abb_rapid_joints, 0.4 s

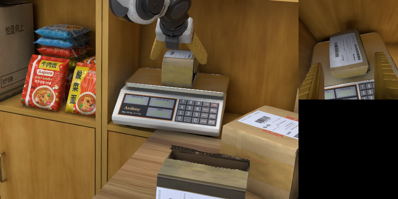R joints 73 44 126 32 53 -46, 370 -723 184, 58 -45 -68, -61 -79 0, 111. Torso joints 47. Camera -660 -142 464, 85 -41 -32, -42 -91 4
MoveAbsJ [72.7,43.6,126.4,31.8,53.1,-45.9], vmax, fine, tool0;
g_MoveTo 110.5;
Set_torso [47.3];

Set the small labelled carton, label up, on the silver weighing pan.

MoveAbsJ [77.4,32.5,128.2,34.6,55.9,-50.7], vmax, fine, tool0;
